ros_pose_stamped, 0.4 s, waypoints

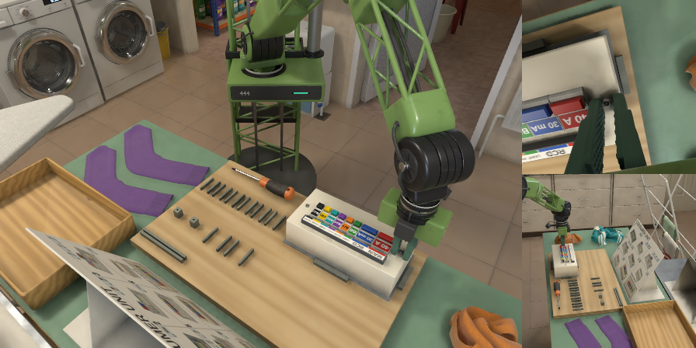R 959 302 92, 0 0 -100, 57 82 0, 13. Base. Camera 1437 62 720, -75 -5 -66, -4 100 -3
pose: {position: {x: 0.9588, y: 0.3017, z: 0.0918}, orientation: {x: 0.301, y: 0.953, z: 0.001, w: 0.000}}
gripper: {position: 0.0125}
base: {forward: 0.0000, left: 0.0000, turn_left: 0.000}

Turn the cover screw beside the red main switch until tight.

pose: {position: {x: 0.9476, y: 0.2973, z: 0.1451}, orientation: {x: 0.302, y: 0.953, z: 0.001, w: 0.001}}
gripper: {position: 0.0127}
base: {forward: 0.0002, left: 0.0003, turn_left: 0.000}
